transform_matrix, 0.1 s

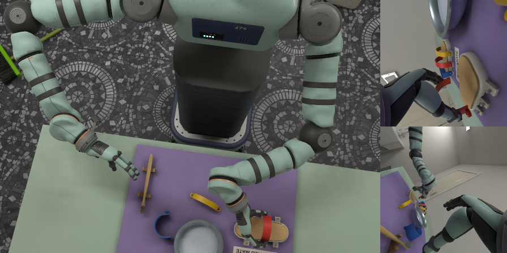R 508 -225 161, 50 50 -71, 16 75 64, 81, tips 13 -11 103, 18 89 104, 4 90 106. L 601 182 78, 1 82 -58, -100 -1 -4, 69, tips 13 2 104, 18 -81 105, 3 -78 105. Base. Camera 642 -23 1170, -27 -4 -96, -15 99 0
right matrix: -0.852 0.160 0.498 0.508 0.434 0.749 0.501 -0.225 -0.293 0.643 -0.707 0.161; gripper: 0.081; thumb: 0.013 -0.011 0.103; index: 0.018 0.089 0.104; middle: 0.004 0.090 0.106
left matrix: 0.037 -0.999 0.013 0.601 -0.578 -0.011 0.816 0.182 -0.815 -0.037 -0.578 0.078; gripper: 0.069; thumb: 0.013 0.002 0.104; index: 0.018 -0.081 0.105; middle: 0.003 -0.078 0.105
base: 0.000 0.000 0.000

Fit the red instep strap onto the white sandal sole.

right matrix: -0.852 0.159 0.498 0.508 0.433 0.749 0.501 -0.226 -0.294 0.643 -0.707 0.162; thumb: 0.013 -0.010 0.104; middle: 0.004 0.089 0.106
left matrix: 0.053 -0.999 -0.001 0.602 -0.575 -0.032 0.817 0.186 -0.816 -0.042 -0.576 0.061; gripper: 0.054; thumb: 0.013 -0.016 0.105; index: 0.017 -0.068 0.106; middle: 0.003 -0.074 0.105
